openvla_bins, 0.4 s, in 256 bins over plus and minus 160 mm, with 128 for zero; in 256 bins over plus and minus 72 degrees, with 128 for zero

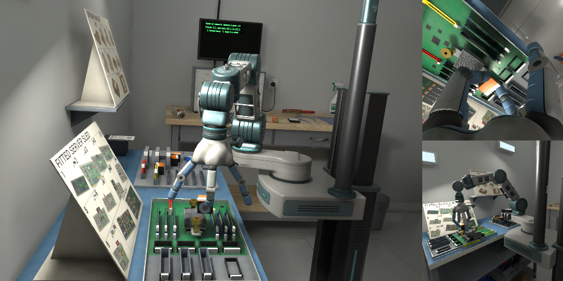R -2 147 986, -7 97 23, -3 23 -97, 21, tips 0 -19 156, 97 0 156, 0 21 157, -98 0 156. Base. Camera 486, 7 -97 -22

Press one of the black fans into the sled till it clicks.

136 170 98 129 116 125 10 128 128 128 128 128 128 128 128 128 129 128 128 128 128 128
